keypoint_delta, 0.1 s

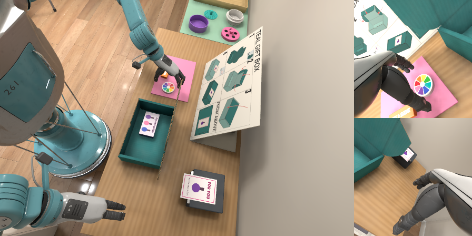R -141 543 -10, 0 100 0, 98 0 -21, 96, tips 15 -12 123, 21 106 124, 4 106 125. L 34 638 465, 0 100 0, -98 0 21, 88, tips 15 5 124, 21 -98 126, 4 -98 126. Base. Camera 691, 10 90 42, 99 -12 0

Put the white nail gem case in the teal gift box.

R500500500 L499503500505501498497500500t500499500i500501500m500501500 B500500500
